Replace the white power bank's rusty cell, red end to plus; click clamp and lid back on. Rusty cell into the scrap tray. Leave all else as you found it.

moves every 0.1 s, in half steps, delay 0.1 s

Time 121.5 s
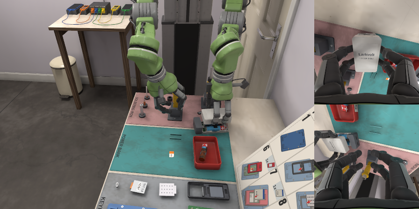C537 R509621414535591520406535503020t518482647i518518646m482518646r482482646e486565479 L547633414500600500506500400052t518533645i518466646m482466646r482533646e569578488

hold
L502498504
hold
L502498502500498500500
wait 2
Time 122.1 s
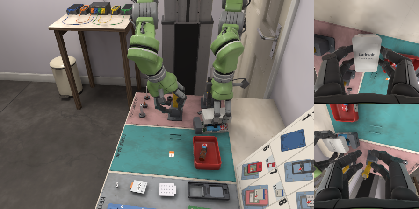C537 R509621414535591520406535503020t518482647i518518646m482518646r482482646e486565479 L547633414500600500507500400052t518533645i518466646m482466646r482533646e569578488

hold
L500514502
L498530502
L494532502
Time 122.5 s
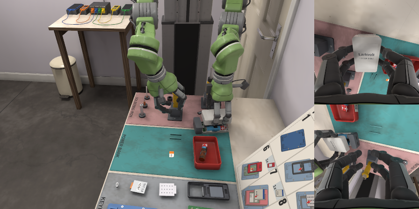C537 R509621414535591520406535503020t518482647i518518646m482518646r482482646e486565479 L547636414500600500507500400052t518533645i518466646m482466646r482533646e569579488

L492524502
L496520502
L500518502
L500518502
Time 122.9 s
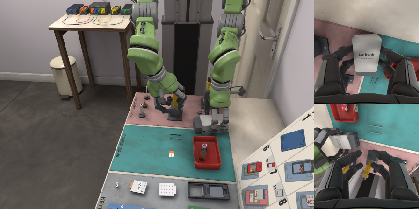C537 R509621414535591520406535503020t518482647i518518646m482518646r482482646e486565479 L546641414500600500506500400052t518533645i518466646m482466646r482533646e569580488

L500516502
L500520504
L502526504
L502526504
